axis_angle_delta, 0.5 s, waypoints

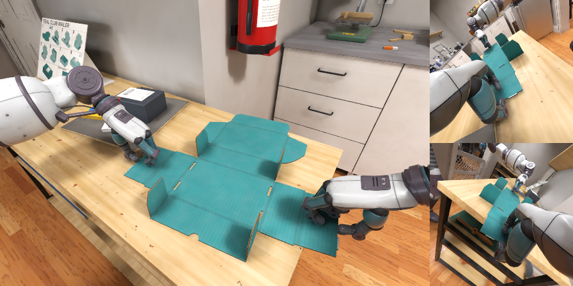R 636 -285 4, 0 16 -99, -5 99 16, 12, tips 25 35 134, 26 80 135, 9 54 93. L 615 204 3, 1 -15 -99, -5 99 -15, 12, tips 24 -34 134, 26 -80 135, 8 -54 93. Base. Camera 298 -212 441, 68 39 -62, 47 -88 -3

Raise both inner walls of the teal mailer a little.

right position: 0.0 0.7 2.9; rotation: 1.00 0.03 0.01 3.1; gripper: 1.1; thumb: 0.0 0.1 -0.1; index: 0.0 0.1 0.1; middle: -0.1 0.0 0.0
left position: 0.0 -0.7 2.7; rotation: -1.00 -0.05 0.02 3.1; gripper: 1.1; thumb: 0.0 -0.3 -0.2; index: 0.0 0.0 0.0; middle: 0.0 0.0 0.0
base: 0.0 0.0 0.0
